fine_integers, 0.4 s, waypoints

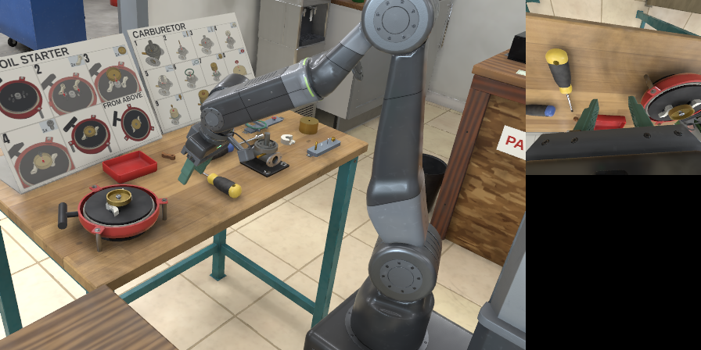R 537 100 87, 41 10 -91, -21 98 1, 50. Base. Camera -216 750 669, 56 -66 -50, -73 -68 8
53714,9990,8682,-2853,26954,778,5004,0,0,0

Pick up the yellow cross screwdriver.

50991,-330,6533,325,27037,3,5004,1,-4,-1
